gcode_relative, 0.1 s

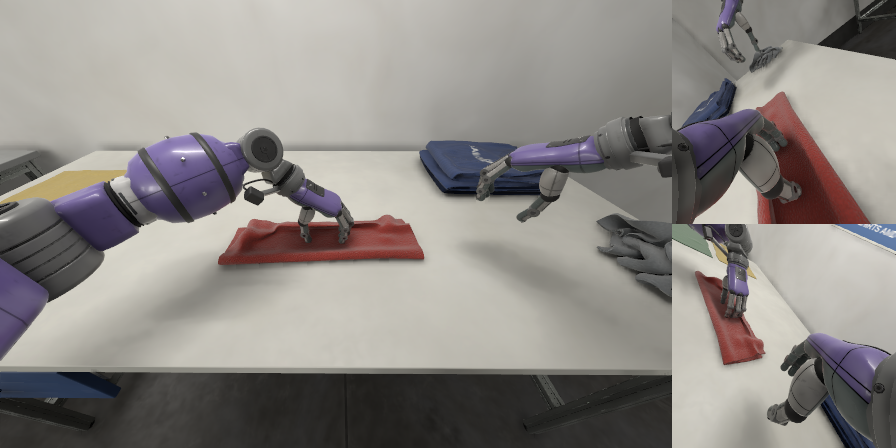R 546 -305 933, 12 6 -99, 76 64 13, 56, tips 15 11 124, 21 82 126, 4 82 125, -13 82 122. L 574 24 822, 2 -2 -100, -4 100 -2, 59, tips 14 -10 124, 21 -84 126, 4 -84 125, -13 -85 122. Base. Head 0 40. Camera 210 0 1166, 77 0 -64, 0 -100 0

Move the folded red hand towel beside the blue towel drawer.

T1 G91 G1 X0.0 Y0.0 Z0.0 A0.0 B0.0 C0.0 S55.9
T2 G91 G1 X0.1 Y-0.1 Z-0.6 A0.0 B0.0 C0.0 S57.5
T2 M100 (thumb) 0.5 -2.5 0.0
T2 M100 (index) 0.0 1.4 0.0
T2 M100 (middle) 0.0 1.3 -0.1
T2 M100 (ring) -0.1 1.6 0.0
